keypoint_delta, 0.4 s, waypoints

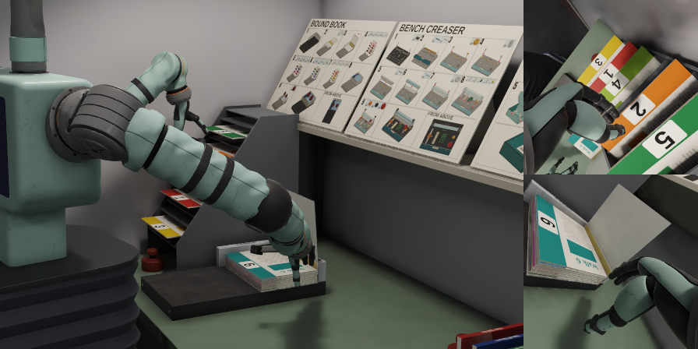R 94 594 1782, 11 94 32, 31 -34 89, 70, tips 13 -2 105, 18 81 105, 3 81 105. L -152 337 2119, 75 55 37, 50 -83 23, 11, tips 12 -27 105, 17 -51 105, 3 -52 105. Base. Camera 1507, 0 20 98, 100 0 0

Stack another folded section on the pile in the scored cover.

R500500500502499503499502496t500500500i500500500m500500500 L506494534497506499502498500t500500500i500501500m500500500
